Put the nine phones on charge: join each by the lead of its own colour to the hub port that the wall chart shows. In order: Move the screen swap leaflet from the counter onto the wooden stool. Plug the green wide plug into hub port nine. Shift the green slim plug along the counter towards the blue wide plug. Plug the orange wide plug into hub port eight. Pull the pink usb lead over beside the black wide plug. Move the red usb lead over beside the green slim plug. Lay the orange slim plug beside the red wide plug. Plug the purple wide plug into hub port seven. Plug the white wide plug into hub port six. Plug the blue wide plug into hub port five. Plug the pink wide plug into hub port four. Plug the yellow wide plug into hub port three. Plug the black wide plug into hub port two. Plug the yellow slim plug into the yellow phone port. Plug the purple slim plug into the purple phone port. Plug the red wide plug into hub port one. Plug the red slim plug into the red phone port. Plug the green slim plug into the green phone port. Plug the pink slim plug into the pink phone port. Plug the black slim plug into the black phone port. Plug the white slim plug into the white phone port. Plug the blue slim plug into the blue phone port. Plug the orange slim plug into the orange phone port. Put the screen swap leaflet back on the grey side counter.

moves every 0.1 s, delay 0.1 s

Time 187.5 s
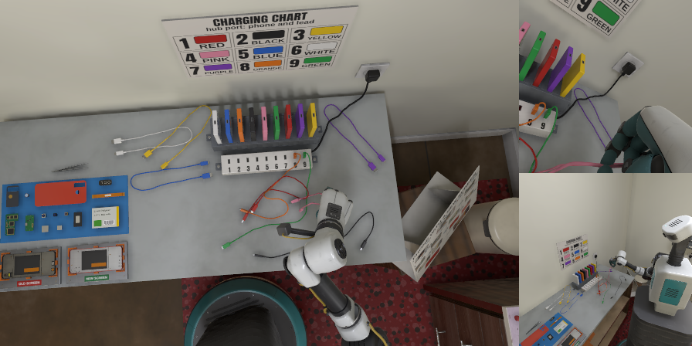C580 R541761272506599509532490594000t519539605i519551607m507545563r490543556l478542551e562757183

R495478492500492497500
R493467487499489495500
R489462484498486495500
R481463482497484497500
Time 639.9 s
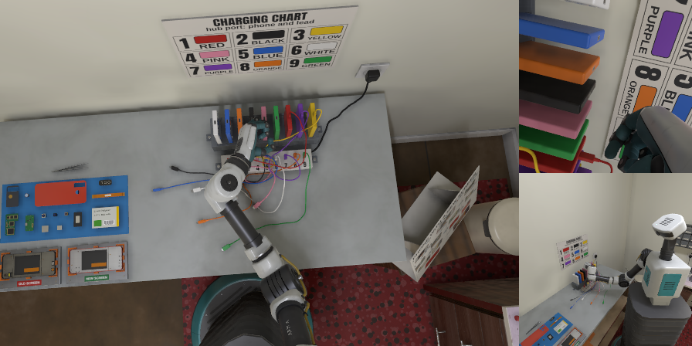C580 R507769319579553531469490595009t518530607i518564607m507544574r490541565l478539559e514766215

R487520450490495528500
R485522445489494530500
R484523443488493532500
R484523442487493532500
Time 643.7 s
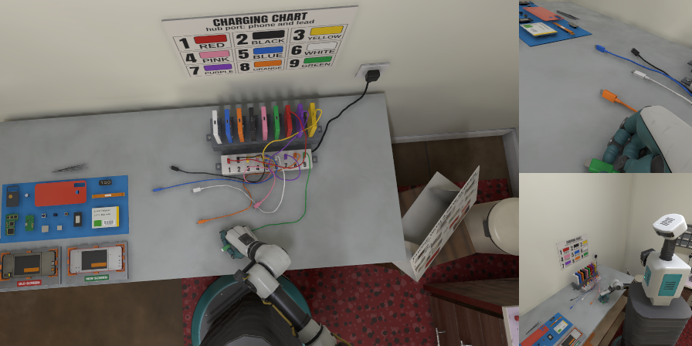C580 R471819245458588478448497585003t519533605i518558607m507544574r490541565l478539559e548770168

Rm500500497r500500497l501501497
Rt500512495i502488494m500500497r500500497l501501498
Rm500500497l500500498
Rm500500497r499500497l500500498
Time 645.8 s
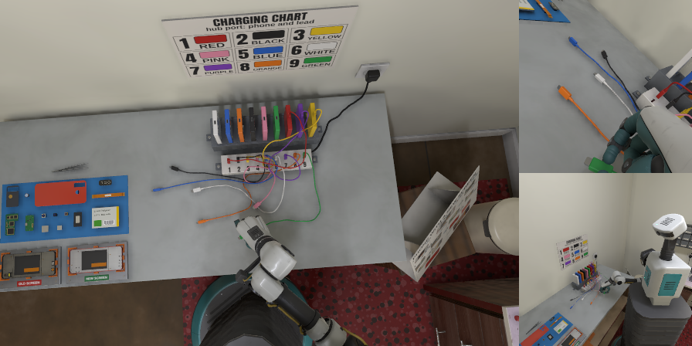C580 R486806254486599494447497585002t519534606i519557608m507545563r490542556l478542551e554767173

R498524499501500500500t500505498i501495498r499501500
R499516499t500503499i500497499
Rt501500500i501500500r500499500
Rt500498500i500502500r501499500
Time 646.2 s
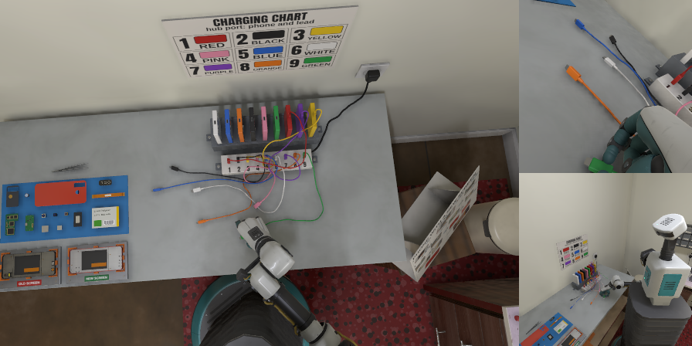C580 R486817254487599495447497584002t519534606i518557608m507545563r490543556l478542551e551769170

R499501500t500495500i500504499
Rt498490500i498512499m500499503r500499502l500499501
Rt498490500i498512500m500499507r500499506l501497503
Rm500498507r500499505l500499504
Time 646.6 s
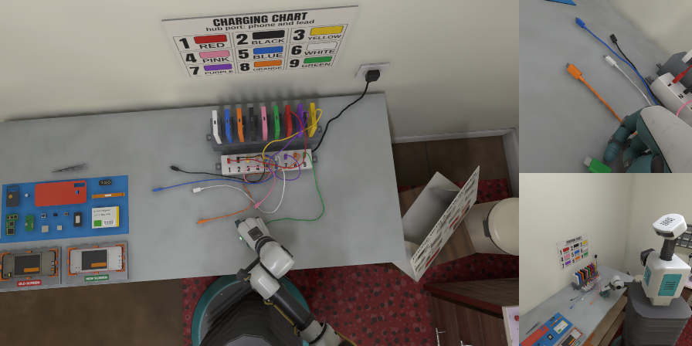C580 R486817254487599495447497584010t519529606i518562607m507545563r491542556l478542551e550769169

Rt499498500m499499507l500499503
Rr499500502l500499506
Rm500501503
R500497500r500500502l501500504
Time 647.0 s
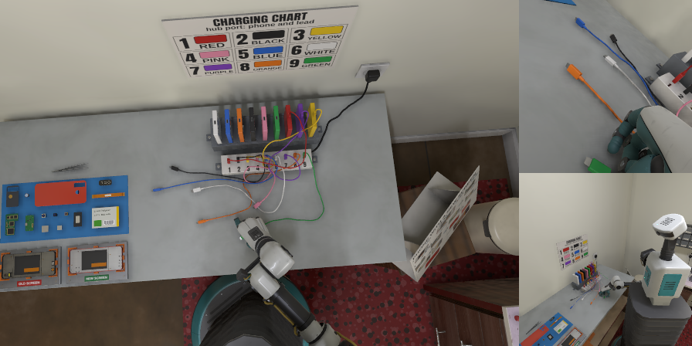C580 R486817254487599495447497584020t517522606i517571608m506543572r490541561l478539556e550769169

R501491500m500500501r500500502
R502484501m500500501r500500502
R502479501r500500502
R502478501
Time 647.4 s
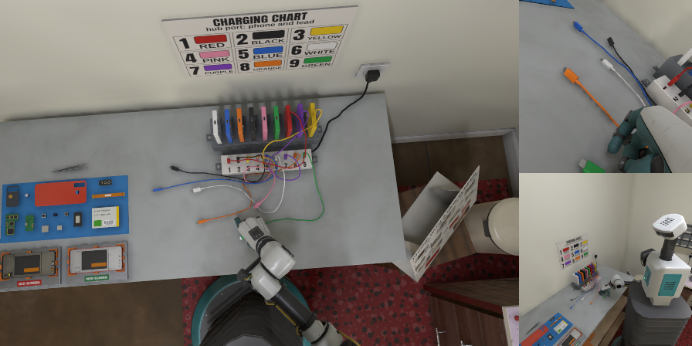C580 R487813254487599495447497585020t517523606i517571608m506543574r490541564l479539560e553768171

R502480501
R501485501r500499501
R500493500
hold
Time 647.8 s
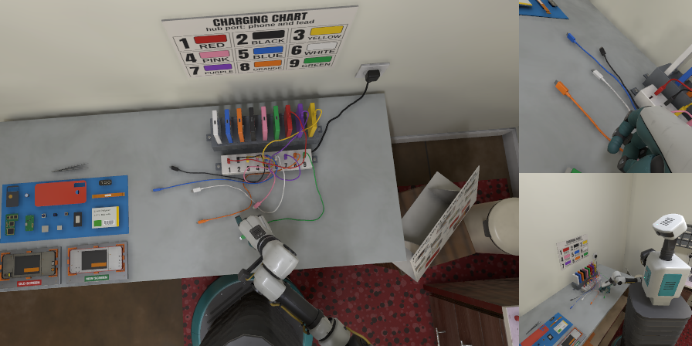C580 R488805254487599495447497584020t517523606i517571608m506544574r490541565l479539560e558766174

hold
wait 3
R498502500
R498502501
hold
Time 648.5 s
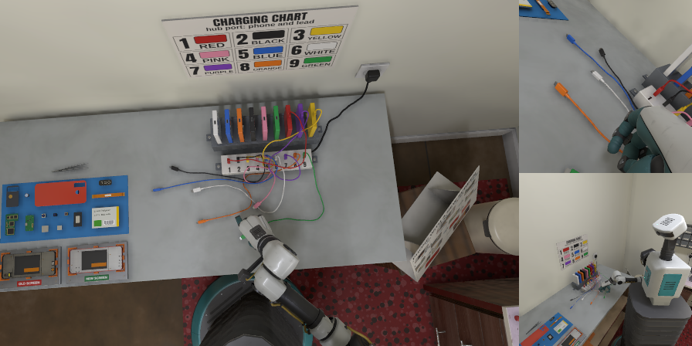C580 R488804254487599495447497584020t517523606i517571608m506544574r490540566l479539560e558766174

R499501500
hold
R499502499499500501500t501505500i501495500
R499507500497500505500
R500514500493500510500i501495500
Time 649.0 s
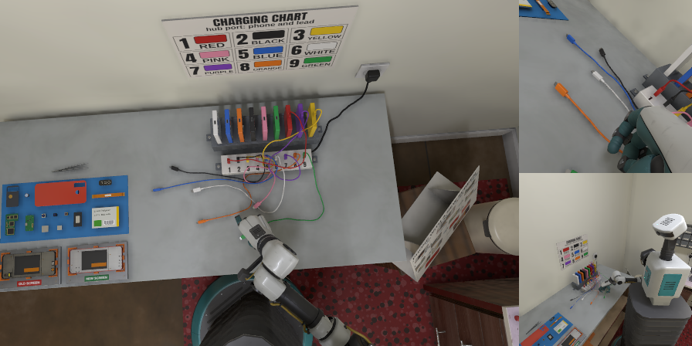C580 R488805254486599495447497584019t517523606i517570608m506544574r490540566l479539560e558766175

R501520500489499516500t500502500i500495500
R501524500488499520500
R501522500489500518500t500502500
R500518500492501513500t500503500
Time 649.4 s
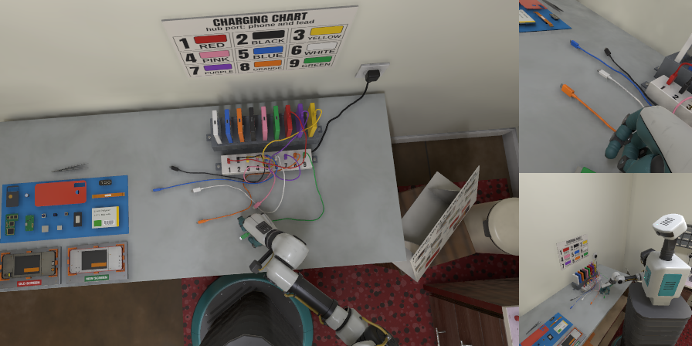C580 R487812254466592481446497584011t517528606i518564608m506544574r490540566l479539560e569759182

R497514498496500507500t500500499i500498499
R495513497t500502498i501496498m500500498r500501498l500500498
R494511497t500500499i500499500m499500500r500501500l500499500
R495508497t500503499i500497499m500500499r500500499l500500499
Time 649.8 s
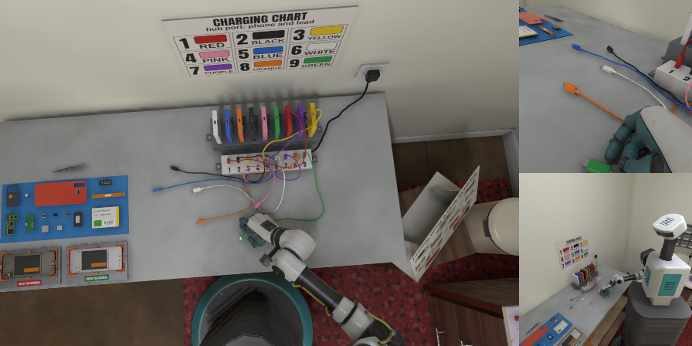C580 R486818253455586475447497585008t517530605i518561607m506544574r490540566l479539559e569758184

Rt500503502i500496501m500500501r500500501l500500501
R499504499t500503502
Rt499503502i500496501
Rt499500501i500499500
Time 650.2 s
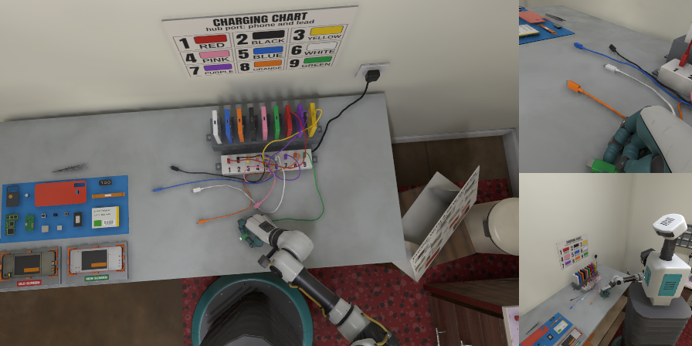C580 R485819253455586475447496585003t518533605i518558608m506543574r490540566l478539559e567760183

Rt500502499i501497498m500500499r500500499l501500499
Rt500505498i501495497m500500497r500500497l501500497
Ri501495497
Rt499506498i501493497m500500497r500500497l501500497
Rm500500497r500500497l501500498
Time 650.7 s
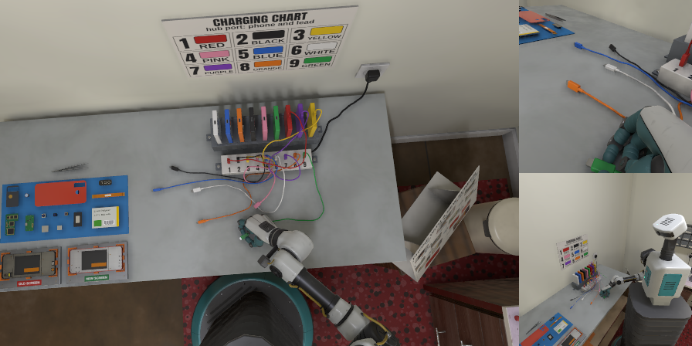C580 R485819253455586475447496585002t519534605i519558607m506543571r490540563l479539557e567760183

Rm500500497l500500498
Rm500500497r500500497l500500498
hold
Rm500500497r500501497l500501498
hold
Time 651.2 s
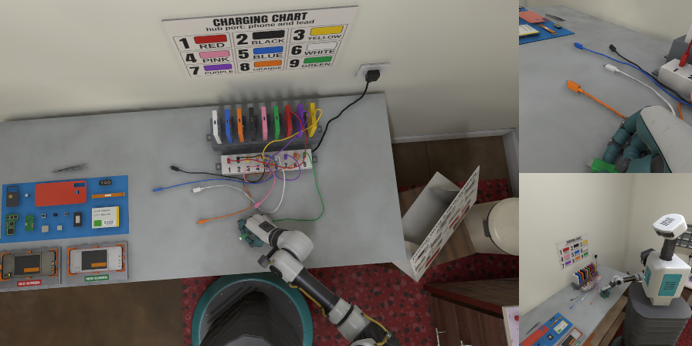C580 R485819253455586475447496585001t518534605i518558608m506544566r490540559l479540554e567760183

R499503499m500500497l500501498
R499498499m500501498r499501498
R500492501499501500500
R503490510500505500500t500505498i501494497m500501499l500501499
R505492520500509500500t501503499i501496498r500502499
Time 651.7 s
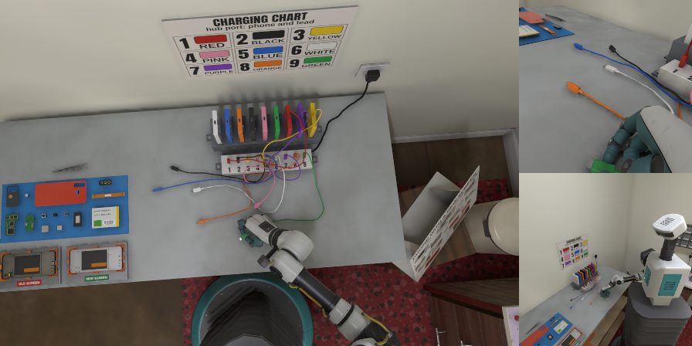C580 R485817253455586475447497585002t517534606i518558608m506544563r490542557l479541552e568759183

R504495528500512500500t501502499i501497498m500500501r500501500l500501500
R501497531500513500500t500502499r500500501l501500501
R494499529500514500500m500500502r500499502l501499502
R486501525500513499500
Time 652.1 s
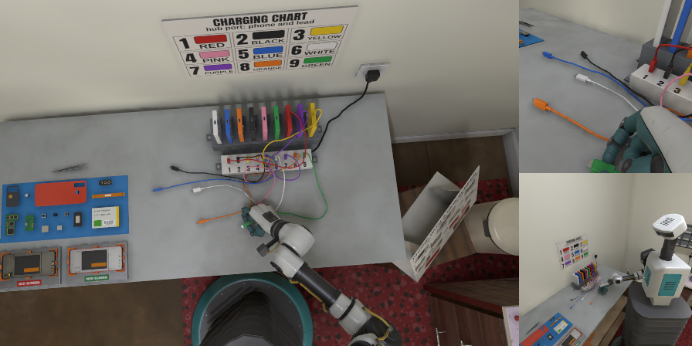C580 R487814264451585482461497592002t518534606i519558608m506545564r490543556l478542551e568759187

R478503514500510499500t500503498i500496498
R473504503501507500500t500502499r500501499l500501499
R475504497i500497499r500501500l500501500
R479504496500502499500
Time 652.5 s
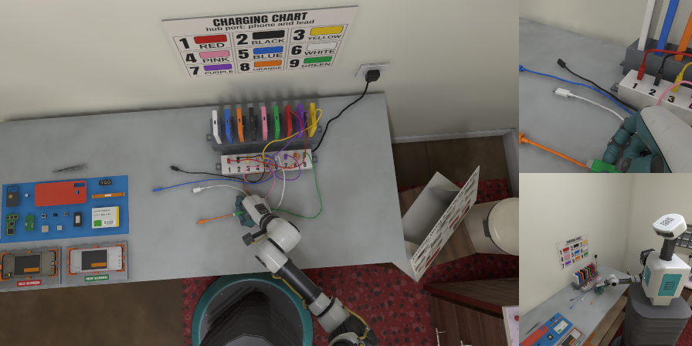C580 R479815271449585489475497597002t518534606i518558608m506545565r490542558l479541553e553768185

R482504497r500500501l500499501
R484504497500501500500m500499501
R490503497
hold
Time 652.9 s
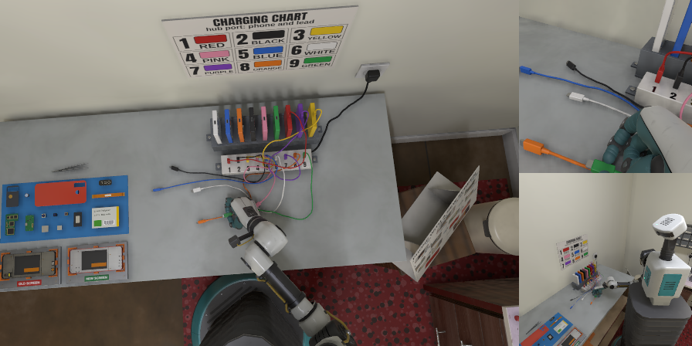C580 R472816270449586491477497597002t518534606i518558608m506544565r490542558l478541553e543772181

hold
hold
R499500500
hold
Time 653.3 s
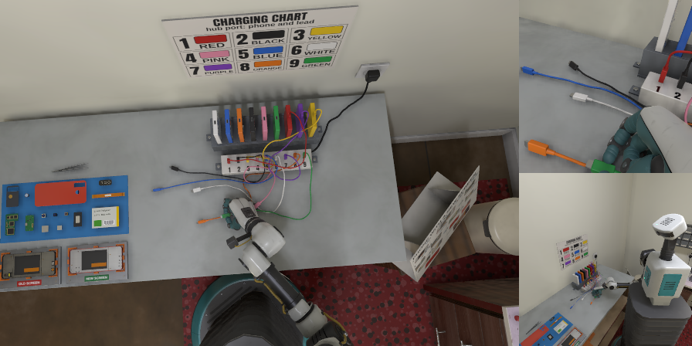C580 R471817269449586491478497597002t518534606i518558608m506544566r490542558l478540553e542772181

hold
hold
R499503500
R500505499i500498499
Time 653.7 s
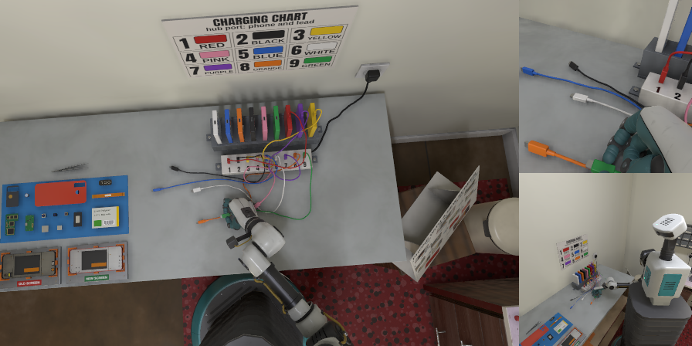C580 R471816269449586491477497597002t518534606i518558608m506544566r490542558l478540553e542772181

Rt500501500i500499500
Rt500499500i500501500
R499501500t500497500i500503500
hold
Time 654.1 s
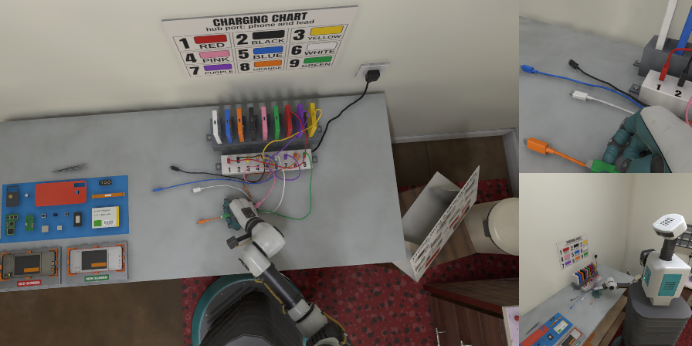C580 R471817269449586491477497597002t518534606i518558609m506544566r490542558l478540553e542772181

hold
Rt500501500i500502499m500500503r500499503l500500502
R499503499t500501500m500500506r500498503l500500503
R499505499m500500506r500499503l500500503
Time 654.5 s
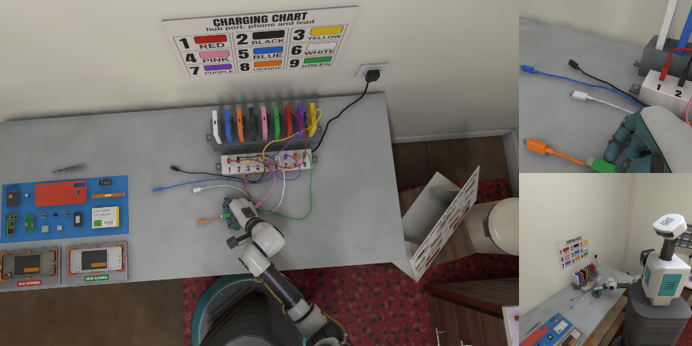C580 R471818269449586491477497597006t518532606i518561608m506544567r490542559l478540554e542772181

R499504499m500500505r500500502
Rr500500502l500500502
Rr500500502
Rr500500502
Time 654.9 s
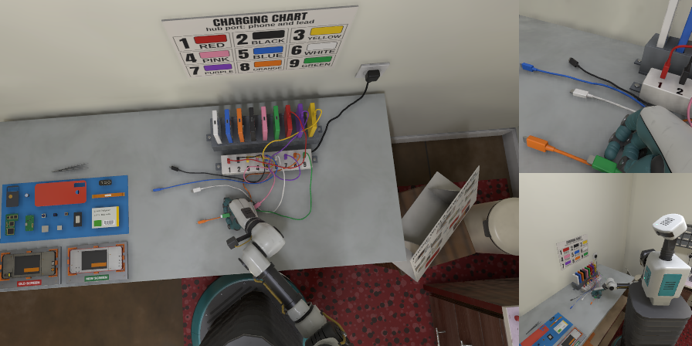C580 R471819269449586491477497597006t518532606i518562607m506543574r490541563l478540557e541772181

Ri500499500r500500502l501500501
R499503500501502498500
R499504500501504496500t500504501i500495501r500499502l501499502
R499504500i500495500
R499504500i500495500
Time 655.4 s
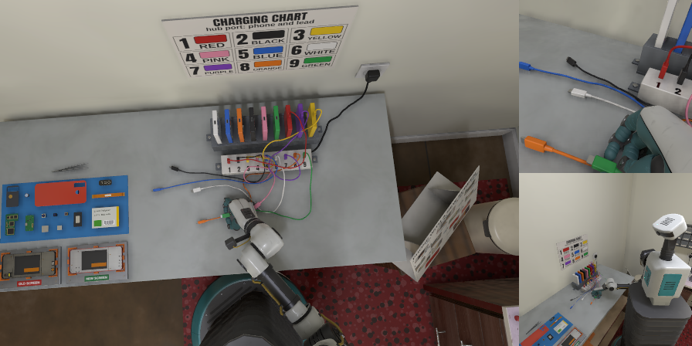C580 R471819269451587493480497598004t518533605i518561608m506543574r490541565l479540559e539773179

Rt500501499i501497498
R499505499t500506497i501493496m500500498r500500498l500500498
Rt500511494i502489493m500500497r500500497
Rt500512495i502488494m500500497r500500497l501500497
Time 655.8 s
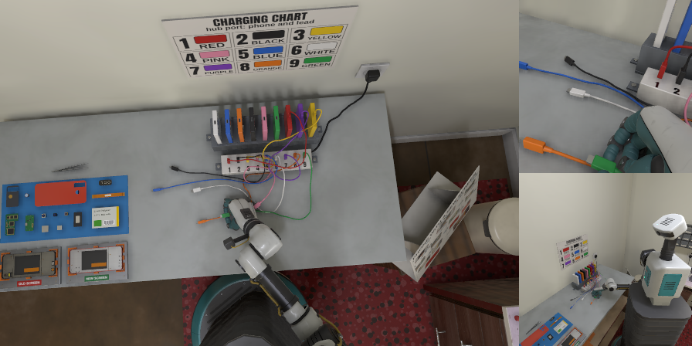C580 R471819269452587493481497598001t519535605i518558607m507544573r490540565l479539559e539773179

Rm500500497r500500497
Rm500500497r500500497l501501497
Rm500500497r500500497
Rm500500497r500500497l500500498
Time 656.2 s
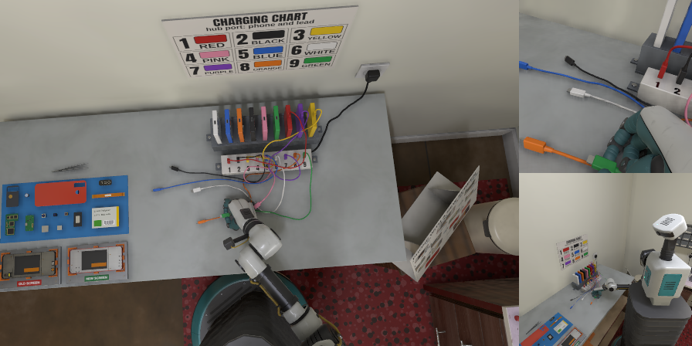C580 R470819269452587493481497598000t518536605i518557607m507544569r490540562l479540556e539773179

Rm500500497r500500497l500500498
hold
Rm500500497r500501498l500501498
R499501499
R499497499
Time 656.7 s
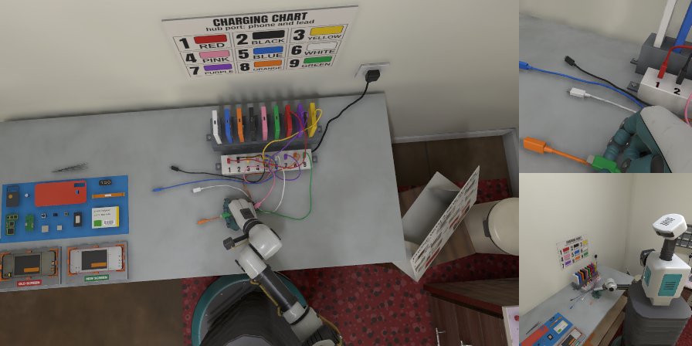C580 R471819269452587493481497598000t518536605i518557607m507544565r491540558l479540553e539773179

R499492499t501509496i502491495m500501499r499501499l500501499
R500489500t501505498i501494497
R500487500t501504498i501495497m500501499r500501499l500501499
R499487500r500501499
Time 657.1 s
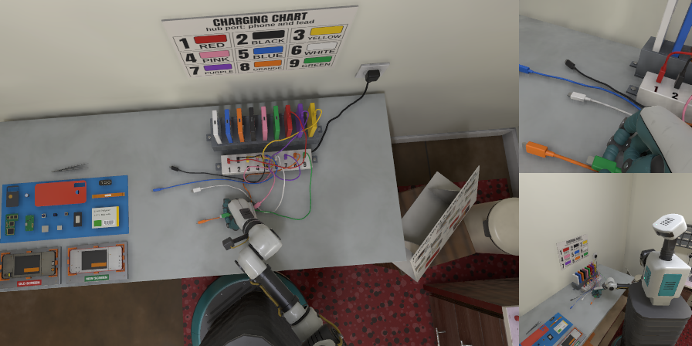C580 R471816269452587493481497598000t518536606i519558608m507544563r490541557l478542552e539773179

R499492500
Rr500501499
hold
hold
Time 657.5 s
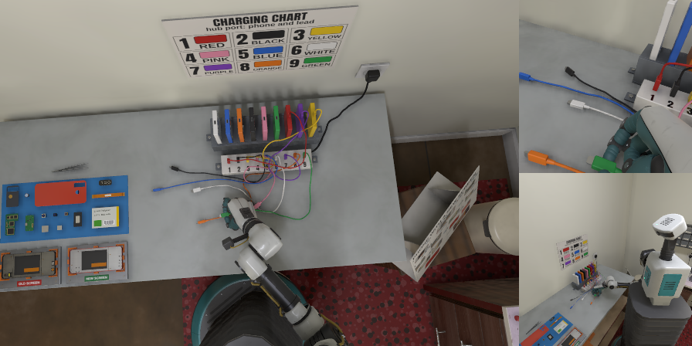C580 R471812269452587493481497598001t518535606i518558608m507545562r490542556l478542551e540772180

R499494499
R499487499
R499478500
R500472500501500499500
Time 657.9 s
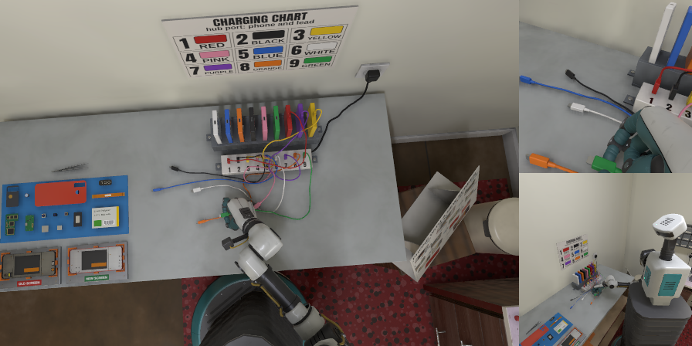C580 R471809269452587493481497598001t518535606i518558608m507545562r490542556l478542551e541772180

R503470503507501494500
R508471507514502487500
R515470514517503479500r499501500
R522469520517505472500t500507497i501493497
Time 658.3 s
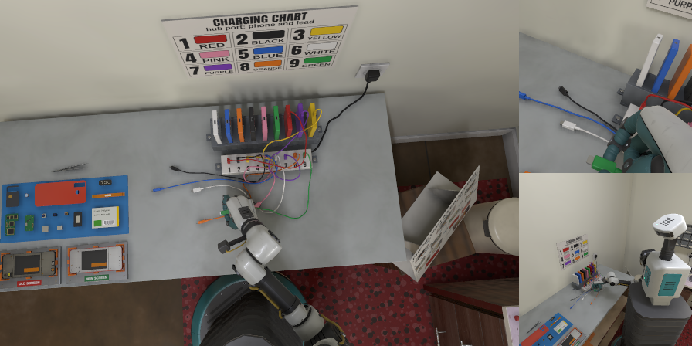C580 R473797271460592503482489598001t518535606i518558608m507545562r490542556l478542551e540773180

R528469525514507468500t501508496i502492496
R530469528511508466500t501509496i502491495
R529471527509509465500t501510495i502490494
R527472525508510465500t501511494i501489493
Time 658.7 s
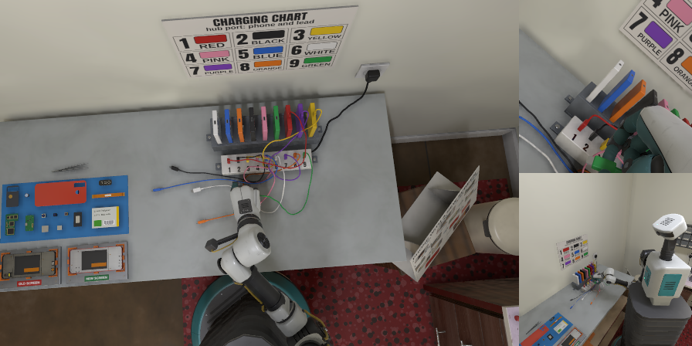C580 R486784282503597524482477596001t518535605i519557608m507545562r490543556l478542551e528774185

R525473522507510465500
R523474522506510465500t501512495i502488494
R521476523506511465500
R519480525506510467500
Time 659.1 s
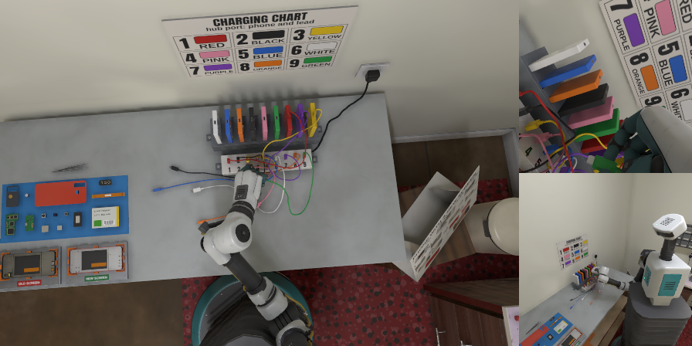C580 R499771292552581528485476596000t518536605i518557607m507545562r490543556l478542551e515773195

R516486534504508473500t502510495i502490494
R514493542503505483500t501506497i501493496
R514496550502502492500t501504498i501494497
R514498555t501506498i501493496
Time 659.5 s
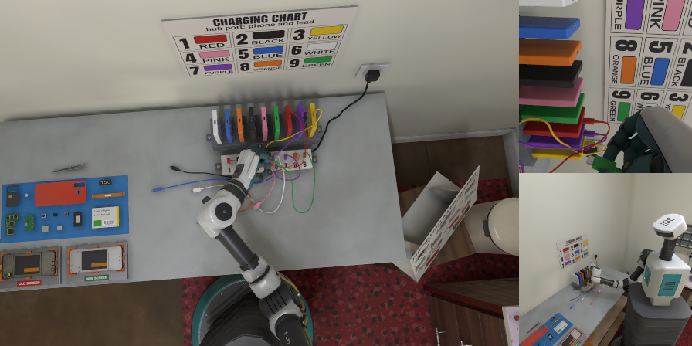C580 R507764306581553524487476596000t518536605i518557608m507545562r490543556l478542551e512769208

R513499556t501508497i502492496
R512501552498499500500t501509496i502491495
R506508540491499500500t501511495i502490494
R500515526484499500500t502511494i502488493
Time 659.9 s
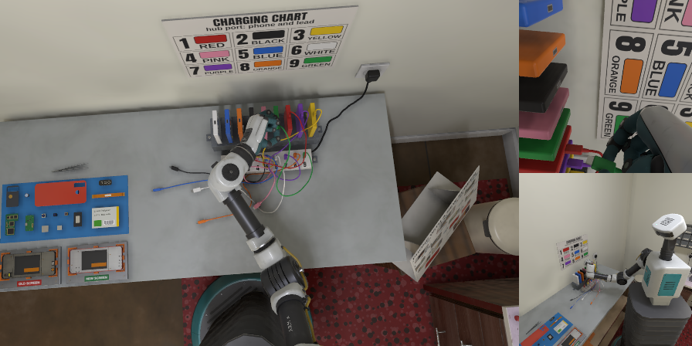C580 R514763329583551523487477597001t518535606i519557608m507545562r490543556l478542551e513760226

R497516516484499500500t501512494
R498512510488499499500t502512494
R499506505493499500500t501510496i500490494
Rt502506498i499493496
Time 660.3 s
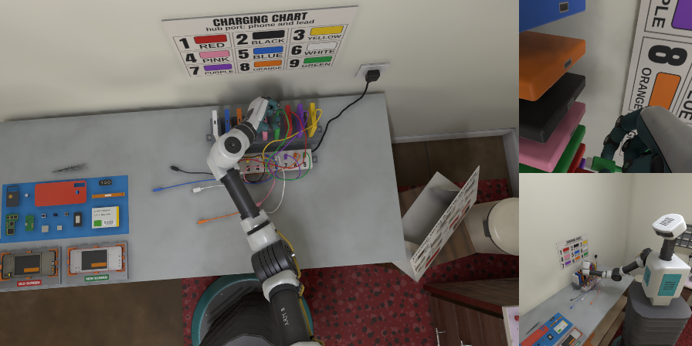C580 R514769337584554512487498599000t518536605i521557608m507545562r490543556l478542551e507751235

R499500499t502504498i499494496
hold
hold
Rt500506498
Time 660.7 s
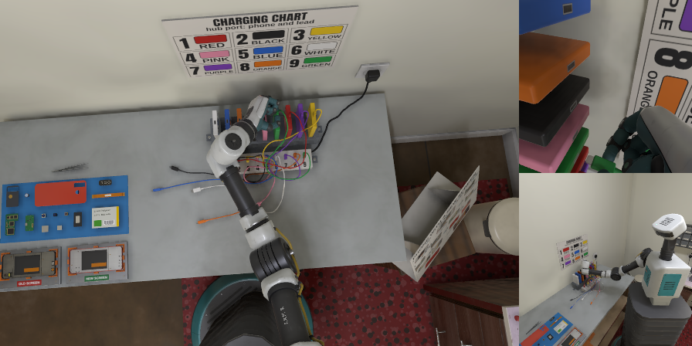C580 R514769338583554511486500599001t519535606i519557608m507545562r490543556l478542551e506750236

R500500498501500499500
R500502498504501496500
R499504497507501492500
R499506497507501493500
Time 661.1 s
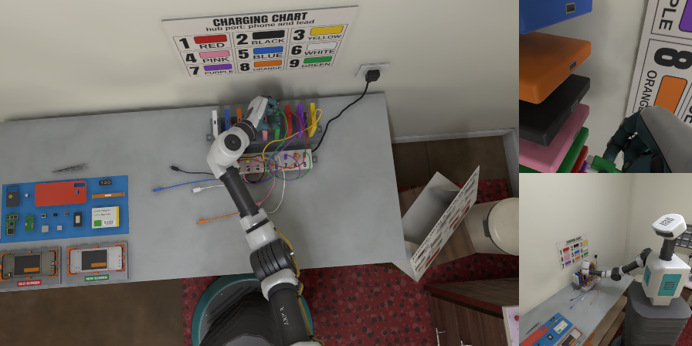C580 R514769338584552512487498599001t518535606i519557608m507545562r490543556l478542551e506751235

R500506498504500496500
R500504499502500498500
Rt501506497i501495497
hold
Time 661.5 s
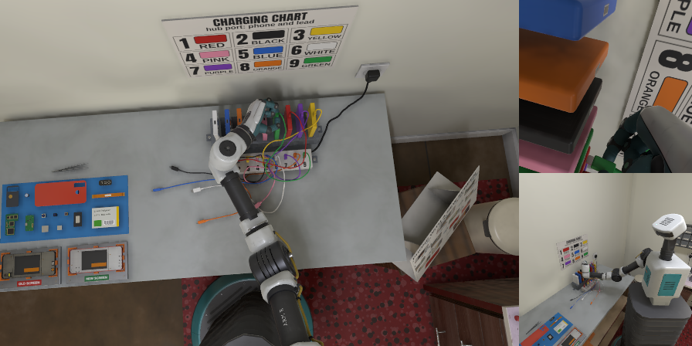C580 R514771337588545515487493599001t518535606i519557608m507545562r490543556l478542551e506752233

hold
hold
R500500498
hold
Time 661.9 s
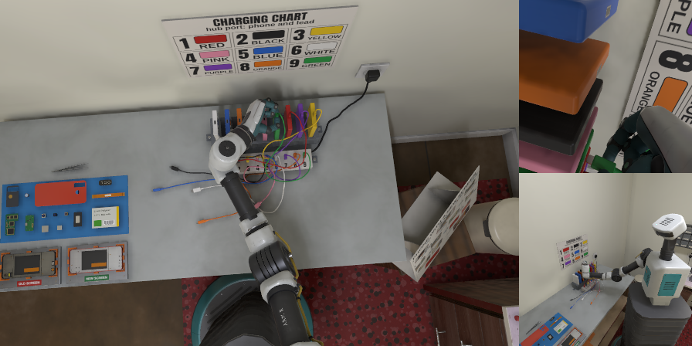C580 R514771337588545515487493599001t519535606i519557608m507545562r490543556l478542551e506752233

R500500498
R500499498
hold
R500500499
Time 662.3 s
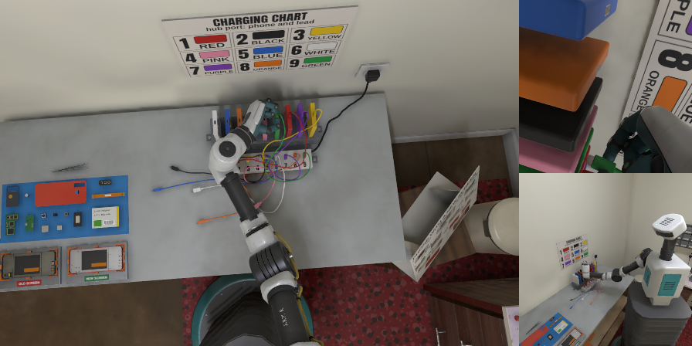C580 R514771337588545515487493599001t519535606i519557608m507545562r490543556l478542551e506752233

Rt501507497i501494497
R500501500497500498500t501510496i501491496m500500501
R500501500494500495500i502491495
R499502500495500496500
hold
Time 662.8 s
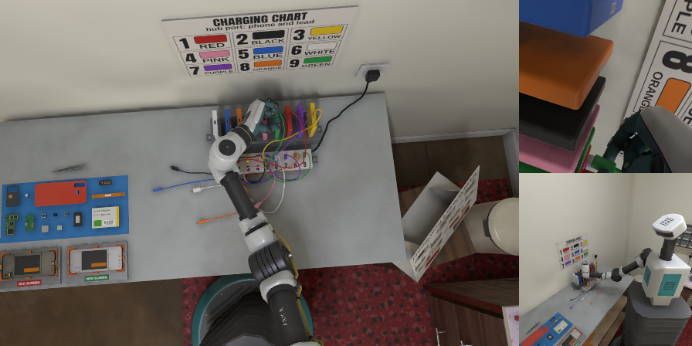C580 R515771337589543513487497599001t519536606i518558608m507545563r490543556l478542551e505751234

R500501499
R500502499
R500503499
R499503499499500500500
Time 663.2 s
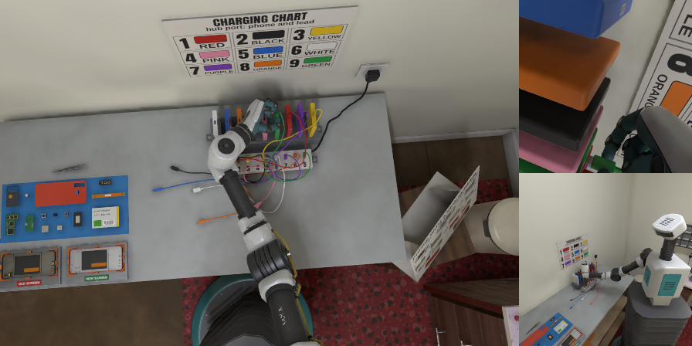C580 R515772337590542512487499599000t518536606i520558608m507545563r490543556l478542551e504751235

R499504498498500499500t502511494i501488493m500500499
R500506498497499498500t502513493i501486492
R501507497498498498500t503515492i500484490
R501508496498498499500t504516491i498482488
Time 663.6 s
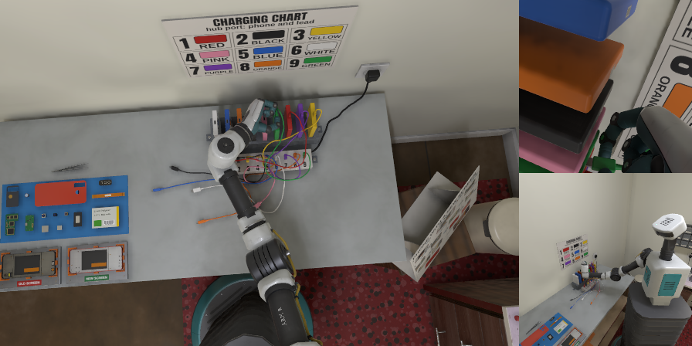C580 R515772338590541512486501599000t517537605i524557608m507545563r490543556l478542551e504750235

R501507496499498500500t505518490i503481487
R500507497499498500500
Ri504480487
Rt506518490
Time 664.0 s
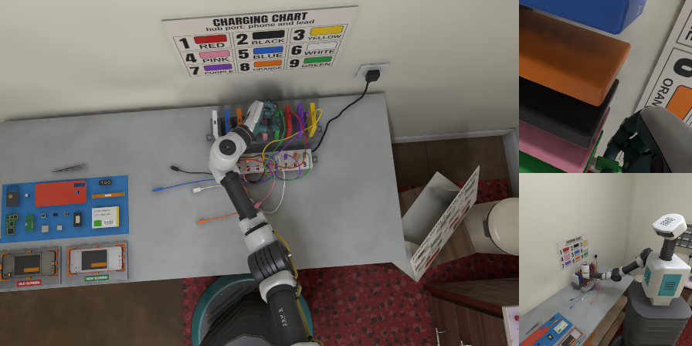C580 R515773337590541514484502599000t516537604i518558608m507545562r490543556l478542551e505752234

hold
hold
R501503497t506517491i504481488
R500499497t506515493i504483489
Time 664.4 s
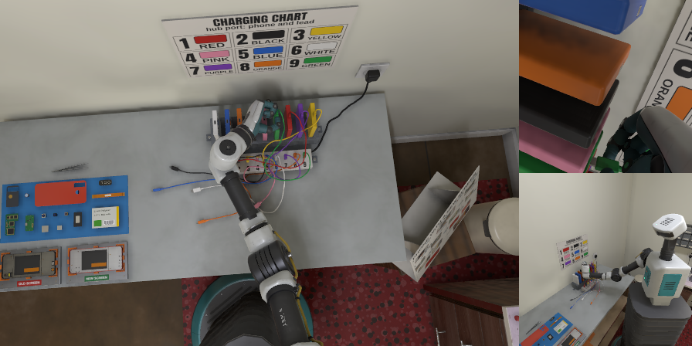C580 R515773337590541514483503599000t516537604i519558608m507545562r490543556l478542551e505752234

R499497499500502499500t505513494i503484490
R498497500501504499500i503485491
R498497500t502511495i503487492
Rt501506498i501491495r500500499
